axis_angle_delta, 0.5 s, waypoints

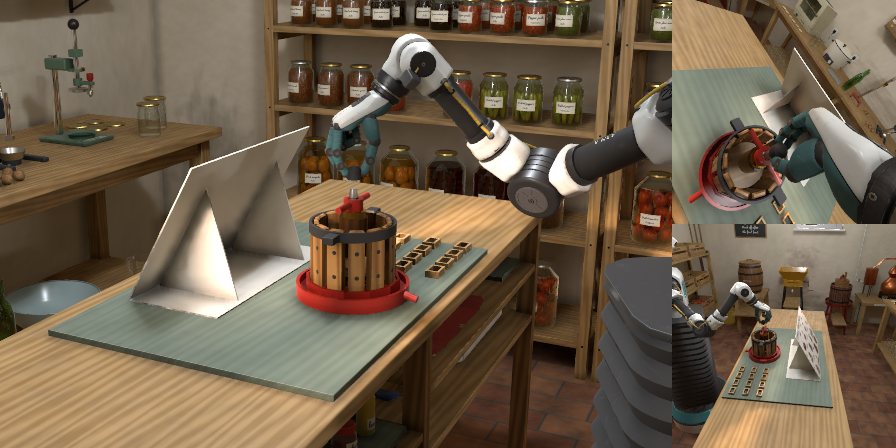R 531 -423 254, -1 0 -100, 99 12 -1, 19, tips 15 29 124, 24 63 125, 6 62 125, -10 43 56, -22 42 51. Base. Camera 483 1191 639, 5 -96 -29, -100 -5 0

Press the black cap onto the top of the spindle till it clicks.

position: 0.1 -0.1 -1.9; rotation: -0.05 -0.57 -0.82 0.1; gripper: 0.4; thumb: 0.2 1.9 -0.6; index: -0.2 -1.0 -0.3; middle: 0.0 -1.0 -0.4; ring: 0.0 0.0 0.0; little: 0.0 0.0 0.0
base: 0.0 0.0 0.0
